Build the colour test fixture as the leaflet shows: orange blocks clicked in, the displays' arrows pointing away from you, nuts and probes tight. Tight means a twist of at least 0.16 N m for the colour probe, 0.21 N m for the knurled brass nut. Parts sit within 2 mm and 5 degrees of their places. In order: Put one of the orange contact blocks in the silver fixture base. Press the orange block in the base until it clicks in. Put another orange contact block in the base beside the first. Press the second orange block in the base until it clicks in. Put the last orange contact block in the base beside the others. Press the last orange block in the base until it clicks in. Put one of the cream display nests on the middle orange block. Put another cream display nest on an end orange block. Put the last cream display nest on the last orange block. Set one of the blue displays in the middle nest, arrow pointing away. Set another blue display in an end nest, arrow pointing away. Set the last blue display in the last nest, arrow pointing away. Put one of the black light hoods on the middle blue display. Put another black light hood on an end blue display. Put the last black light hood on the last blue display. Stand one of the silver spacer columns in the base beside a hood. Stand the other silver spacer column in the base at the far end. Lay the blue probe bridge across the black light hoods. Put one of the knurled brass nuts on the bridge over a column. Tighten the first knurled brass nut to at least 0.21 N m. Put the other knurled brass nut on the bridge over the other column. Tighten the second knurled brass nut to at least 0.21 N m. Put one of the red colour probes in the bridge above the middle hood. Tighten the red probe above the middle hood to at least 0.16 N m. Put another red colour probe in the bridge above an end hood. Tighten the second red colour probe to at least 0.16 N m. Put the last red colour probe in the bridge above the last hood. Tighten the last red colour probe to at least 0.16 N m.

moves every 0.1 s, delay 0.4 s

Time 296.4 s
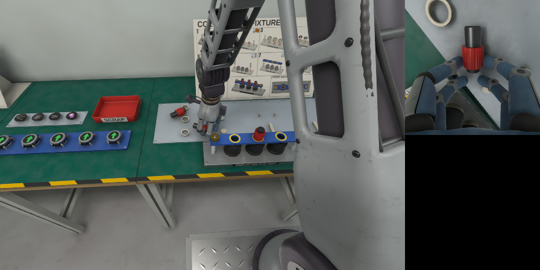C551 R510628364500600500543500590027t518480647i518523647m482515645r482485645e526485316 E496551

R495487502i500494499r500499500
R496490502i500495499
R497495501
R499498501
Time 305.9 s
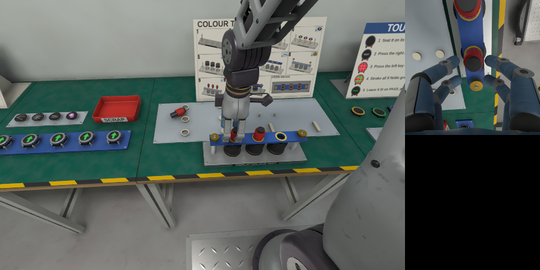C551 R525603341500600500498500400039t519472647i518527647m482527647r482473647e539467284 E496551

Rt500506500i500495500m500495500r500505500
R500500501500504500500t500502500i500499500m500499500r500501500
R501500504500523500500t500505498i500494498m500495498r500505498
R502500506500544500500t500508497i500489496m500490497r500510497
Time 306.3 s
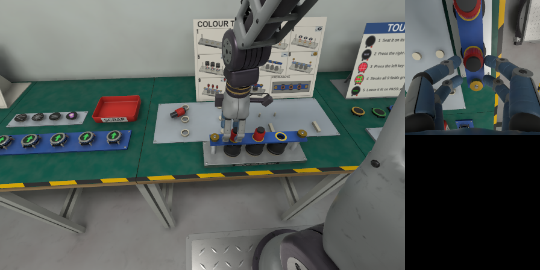C551 R525603341500600500497500400031t519477647i518524647m482523647r482477647e540466283 E496551

R503500507500553500500t500510496i500485495m500488496r500512496
R504500507500555500500
R506500506500555500500t500511496i500485495m500494498r500506498
R507500505500555500500t500510497
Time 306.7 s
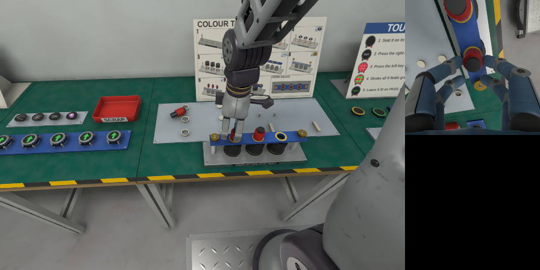C551 R525603342500600500464500407028t519479647i518523646m482518645r482482645e540467284 E496551

R507500504500556500500i500485496
R508500502500556500500
R508500501501555500500i500487496m500501501r500499501
R508500499501555500500t500508497i500488496m500503501r500497501
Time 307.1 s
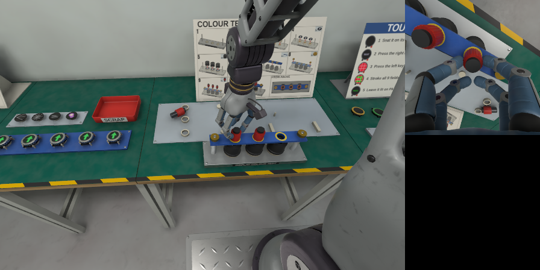C551 R527603345500600500411500454027t519480646i518522646m482509642r482491642e540467286 E496551

R507500497500555500500t499507498i500490497m500504502r500496502
R507500496500556500500i500491498m500505502r500495502
R506500495500556500500m500503501r500497501
R504500494500555500500m500501500r500499500
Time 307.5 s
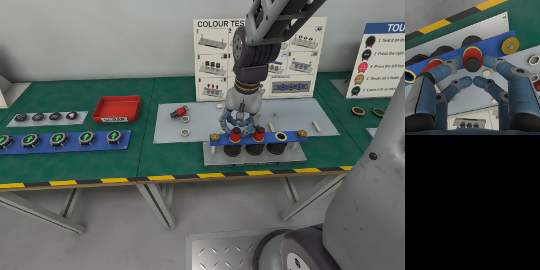C551 R531603345500600500406500535027t519480647i518522646m482508643r482491643e541467286 E496551

R502500493500555500500
R501500492501556499500
R499500492501556499500
R497500493500555500500
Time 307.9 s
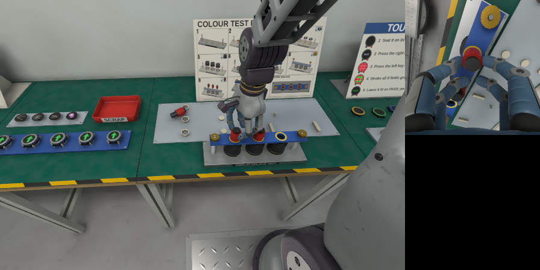C551 R533603342500600499463501593027t518479647i518522647m482513644r482487644e542467284 E496551

R495500494500555500500
R494500495500556500500t501509497
R493500496501556500500
R492500498501555500500i499492497
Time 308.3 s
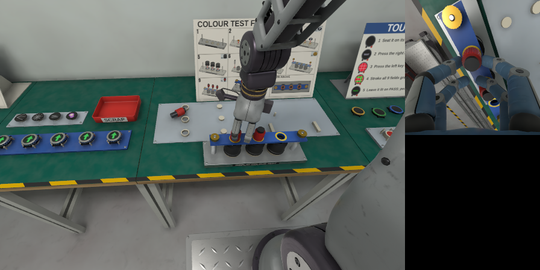C551 R533603338500600499553500585027t518478647i518521647m482513644r482487644e543466281 E496551

R491500500500555500500i499492497m500499500r500501500
R491500502500556500500i499491497
R492500503500556500500t500510497i499490497m500498499r500502499
R493500504500555500500t500508498i499492498
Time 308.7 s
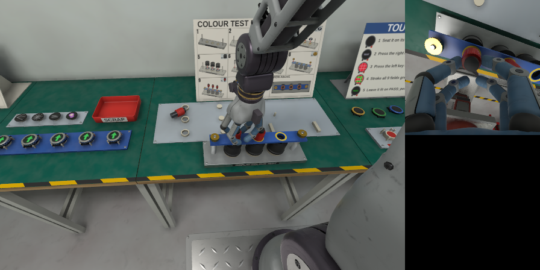C551 R530603336500600500598500518027t518478647i518521647m482513644r482487644e542465280 E496551

R494500506500553500500t500503499i500497499m500500499r500500499
R496500506501544500500t500499500i500501500m500501501r500499501
R500500501500505500500m500502501r500498501
R504500495500464500500t500499500m500503501r500497501
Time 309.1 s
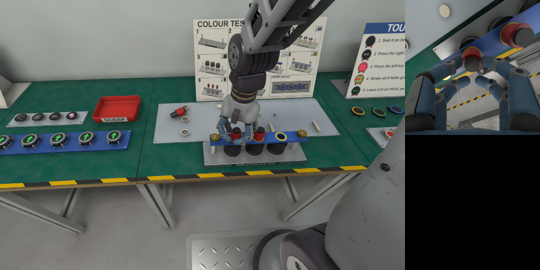C551 R527603337500600499579500439027t518479647i518521647m482511643r482489643e541466281 E496551

R507500494500445500500t500499500i500501500
R508500496500441500500t500496500i500503500m500504500r500496500
R508500498500441500500t500496500m500504500r500496500
R509500499500440500500i500501499m500504500r500496500
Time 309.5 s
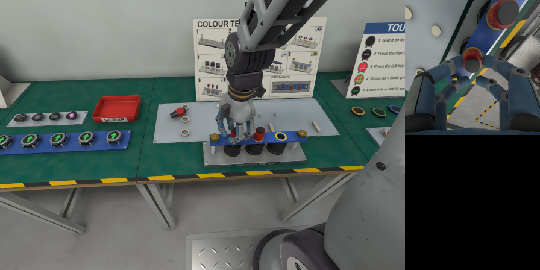C551 R526603338500600499565499424030t518477647i518523647m482512644r482487644e540466282 E496551

R509500501500440500500t500500499i500500499m500507502r500494502
R508500504500441500500m500507502r500493502
R507500506500441500500t500502500i500500501m500506502
R506500507500441500500m500504501r500496501
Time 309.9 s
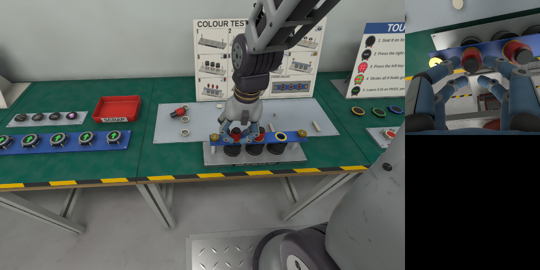C551 R530603337500600500599500514037t518473647i518525647m482517644r482483644e542465280 E496551

R504500508500441500500
R502500508500440499500
R500500509500440499500r500499500
R498500509500441500500
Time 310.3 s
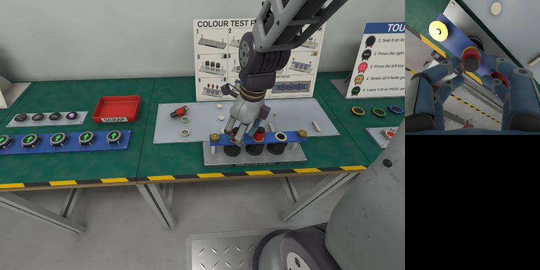C551 R533603339500600500552500586035t518474647i518525647m482524646r482476646e543466281 E496551

R497501508500441500500
R495500507500441500500
R493500506500441500500
R492500504500441500500
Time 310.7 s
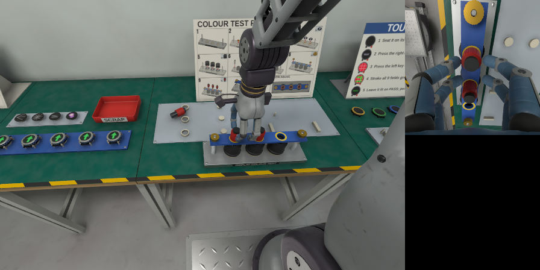C551 R533603342501600500476500597034t518475647i518525647m482525646r482475646e543466283 E496551

R491500502500441500500
R491500500499440500500
R492500498499440500500
R492500497500441500500
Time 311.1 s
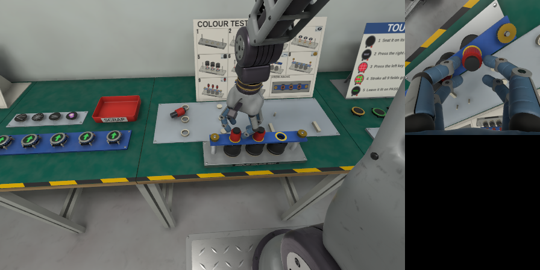C551 R531603345500600500409500542034t518475647i518525647m482525646r482475646e542467286 E496551

R493500495500441500500
R494500493500441500500t500503499i500497499m500499500r500501500
R496500492500441500500t500506499i500494499m500495500r500505500
R497500492500445500500t500505500
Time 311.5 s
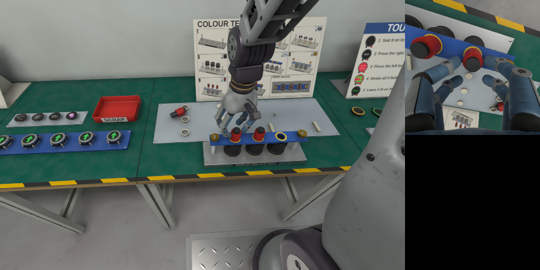C551 R527603345500600499410500455034t518475647i518525647m482525646r482475646e540467286 E496551

R499500495500466500500t500504500i500500501m500495500r500505500
R500500499500488500500t500502499i500496499m500498499r500502499
R500500500t500506498i500490497m500494498r500506498
Rt500508497i500484495m500489496r500510496
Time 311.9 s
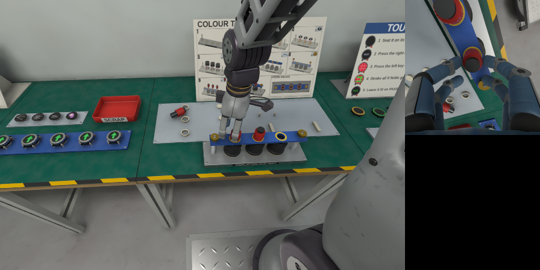C551 R525603341501600500487500401029t518478647i518523647m482521647r482478646e539467284 E496551

R500500501500504500500i500485495
R500500504500523500500i500489497m500496499r500504499
R501500507500544500500t500505499i500493498m500504502r500497502
R503500508500553500500t500506499i500491498m500504502r500497502
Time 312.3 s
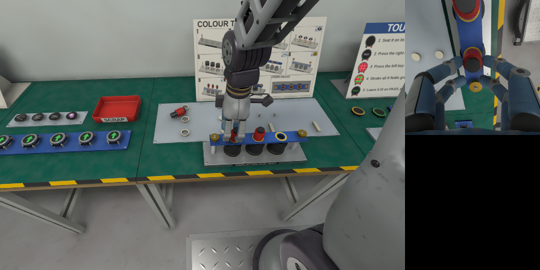C551 R525603341501600500498500400027t518479646i518522647m482515645r482484645e539467283 E496551

R504500508500555500500t500507498i500489497m500501500r500499500
R506500506500556500500i500487496m500498499r500502499
R507500505501556500500t500508498m500497499r500503499
R507500504501556500500t500508497i500485495m500497499r500503499
